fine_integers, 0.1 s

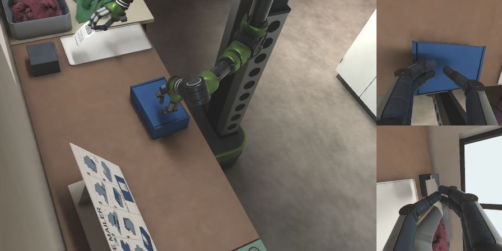R 558 -195 172, 92 24 -30, 31 -1 95, 0, tips 0 -4 143, 12 6 146, -12 6 146. L 422 267 144, 23 -23 -95, 3 -97 25, 13, tips 0 16 145, 12 -14 146, -12 -14 146. Base. Camera 819 1026 1223, -34 -48 -81, -90 40 14
55779,-19504,17188,13541,16059,12537,0,0,-442,14296,1152,632,14630,-1152,627,14615,42164,26718,14358,28778,845,3235,1291,0,1583,14524,1152,-1424,14644,-1151,-1412,14612,0,0,0

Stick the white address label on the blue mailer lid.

54969,-19409,17886,13498,16038,12586,0,0,1435,13207,1151,-1316,13580,-1152,-1166,13715,42212,26706,14339,28784,846,3230,1333,0,1528,14532,1152,-1458,14655,-1151,-1447,14624,4,-8,-1
